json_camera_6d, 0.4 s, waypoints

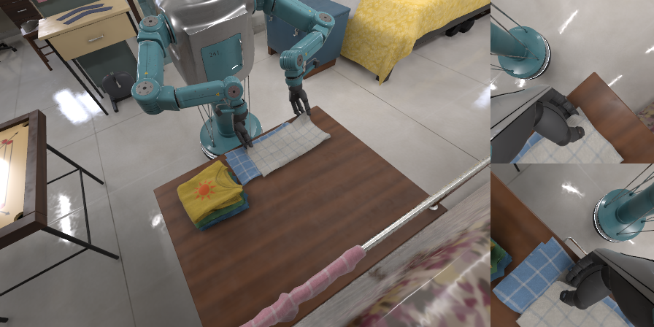R 14 -72 882, 48 88 5, -21 6 98, 21, tips 15 29 124, 21 65 126, 4 65 126. L 254 -207 943, 48 88 5, 21 -6 -98, 19, tips 15 -30 124, 21 -64 125, 4 -63 125. Base. Camera 1430, -12 -58 -81
{"right": {"position": [0.014, -0.072, 0.882], "rotation": [-0.854, 0.475, -0.213, -0.212, 0.056, 0.976], "gripper": 0.021, "thumb": [0.015, 0.029, 0.124], "index": [0.021, 0.065, 0.126], "middle": [0.004, 0.065, 0.126]}, "left": {"position": [0.254, -0.207, 0.943], "rotation": [0.852, -0.479, 0.214, 0.212, -0.058, -0.976], "gripper": 0.019, "thumb": [0.015, -0.030, 0.124], "index": [0.021, -0.064, 0.125], "middle": [0.004, -0.063, 0.125]}, "base": [0.000, 0.000, 0.000]}

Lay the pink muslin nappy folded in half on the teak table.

{"right": {"position": [0.006, -0.086, 0.888], "rotation": [-0.854, 0.474, -0.213, -0.212, 0.056, 0.976], "gripper": 0.025, "thumb": [0.015, 0.027, 0.124], "index": [0.021, 0.066, 0.126], "middle": [0.004, 0.066, 0.126]}, "left": {"position": [0.245, -0.218, 0.948], "rotation": [0.852, -0.479, 0.214, 0.213, -0.058, -0.975], "gripper": 0.024, "thumb": [0.015, -0.027, 0.124], "index": [0.021, -0.067, 0.125], "middle": [0.004, -0.067, 0.125]}, "base": [0.001, 0.000, 0.000]}
